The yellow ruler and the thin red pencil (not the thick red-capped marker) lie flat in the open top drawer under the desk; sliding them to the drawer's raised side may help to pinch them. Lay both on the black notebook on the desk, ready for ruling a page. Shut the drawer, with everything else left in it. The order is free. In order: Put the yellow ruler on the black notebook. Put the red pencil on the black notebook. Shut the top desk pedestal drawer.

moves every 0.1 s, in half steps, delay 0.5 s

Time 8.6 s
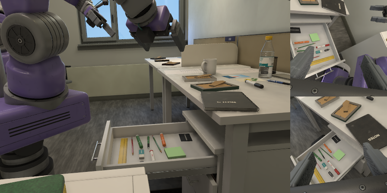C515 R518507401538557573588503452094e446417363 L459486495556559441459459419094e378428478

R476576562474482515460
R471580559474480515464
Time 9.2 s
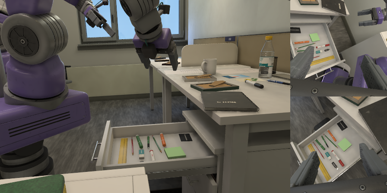C515 R515523416522573565592506462073e458419363 L459486495556559442459459419094e378428478

R452584545489480505500
R451584542494480501500
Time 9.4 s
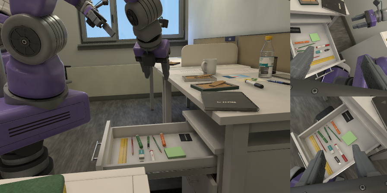C515 R511534424510581557595509471054e473424365 L459486495556559442459459419094e378428478

R451584538496482498500e601618480
R451582538501484494500
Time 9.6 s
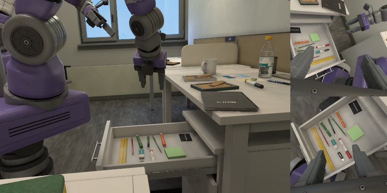C515 R506544429502585552597512478044e483429368 L459486495556559442459459419094e378428478

R449580540503484490500
R449580538505486491500
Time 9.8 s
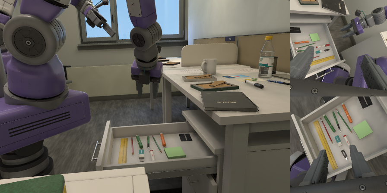C515 R502550433497587549598512484044e488432371 L459486495556559442459459419094e378428478

R447578536505488489500
R448576532505490489500
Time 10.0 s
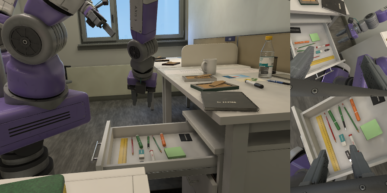C515 R497560438493588546599512491044e499442371 L459486495556559442459459419094e378428478

R452568527505492491500
R461558522
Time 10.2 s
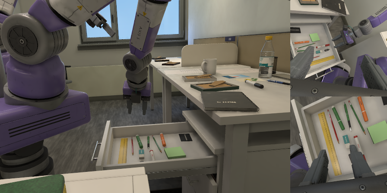C515 R490571443493588546600509498044e513464369 L459486495556559442459459419094e378428478

R470542515500498498500
R479528510
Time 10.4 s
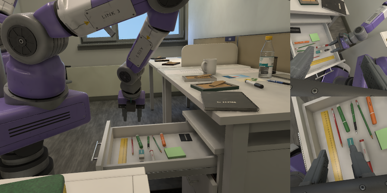C515 R486578446494588548600506502044e516472370 L460486495556559442459459419094e378428478

R487514505
R496506502
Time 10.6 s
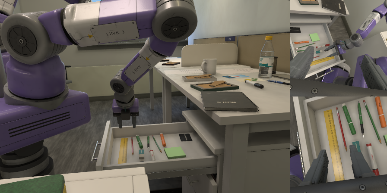C515 R479588450496587550600501506044e520494374 L460486495556559442459459419094e378428478

hold
hold
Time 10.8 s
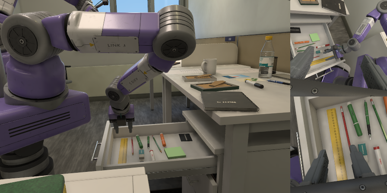C515 R476592452496587550600500507044e521501376 L460486495556559442459459419094e378428478

R500502500
R500518500498500500500
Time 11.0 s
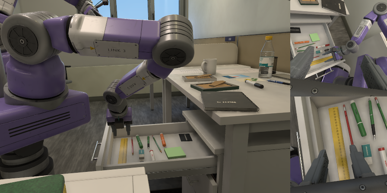C515 R474594453496587550600500507044e520503377 L459486495556559442459459419094e378428478

R498540500494500499500
R498560500490500499500
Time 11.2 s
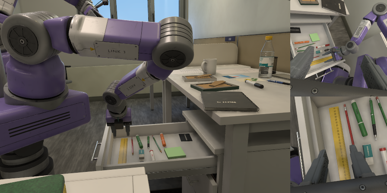C515 R474594453496587550600500507044e520504378 L459486495556559442459459419094e378428478

R498570500490500499500
R498568500
R500558500498500500500
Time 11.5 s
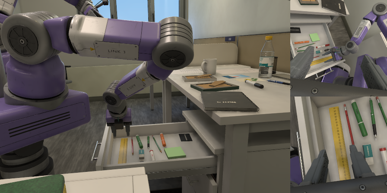C515 R474595453496587550600500507044e520505378 L459486495556559442459459419094e378428478

R500542498
R500526498
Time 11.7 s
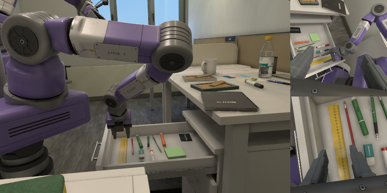C515 R474600453497588547600500507044e520509381 L459486495556559442459459419094e378428478

R500512500
hold
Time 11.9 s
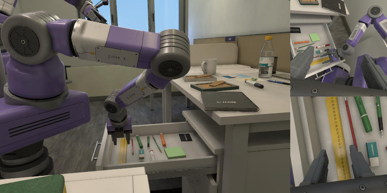C515 R474608453497590544600500507044e519515383 L459486495556559442459459419094e378428478

hold
hold
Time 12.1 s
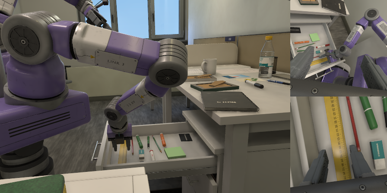C515 R474613453497590544600500507044e518517383 L459486495556559442459459419094e378428478

R500502500
R500506500
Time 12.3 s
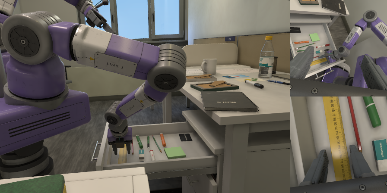C515 R474616453497590544600500507044e517519383 L459486495556559442459459419094e378428478

R500510500
R500512500
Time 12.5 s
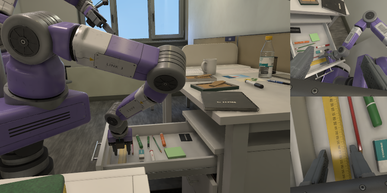C515 R474617453497590544600500507044e517520383 L459486495556559442459459419094e378428478

R500512500
R500500500
hold
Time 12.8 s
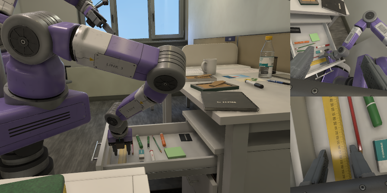C515 R474617453497590544600500507044e517520383 L459486495556559442459459419094e378428478

hold
hold
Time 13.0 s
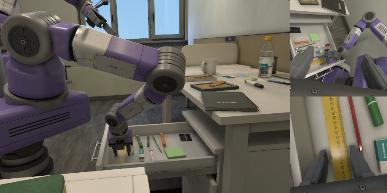C515 R474618453497590544600500507044e517521383 L459486495556559442459459419094e378428478

hold
hold
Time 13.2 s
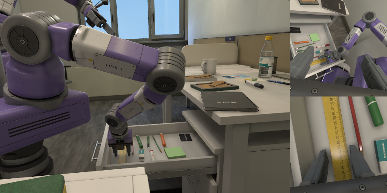C515 R474618453497590544600500507044e517521383 L459486495556559442459459419094e378428478

R502500500500500500476
hold
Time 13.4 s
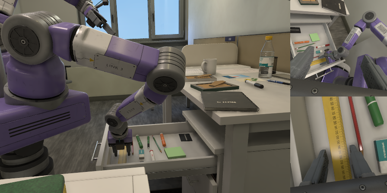C515 R474618453497590544600500507044e517521383 L459486495556559441459459419094e378428478

hold
hold
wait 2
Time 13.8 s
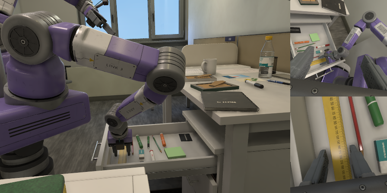C515 R474618453497590544600500507044e517521383 L459486495556559442459459419094e378428478

hold
hold
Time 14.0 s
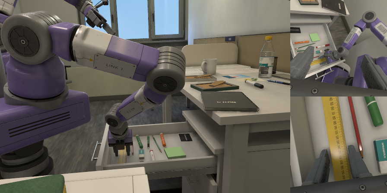C515 R474618453497590544600500507033e517521383 L459486495556559442459459419094e378428478

R500486500
R500468500
R500450500
R500436500
R500418500
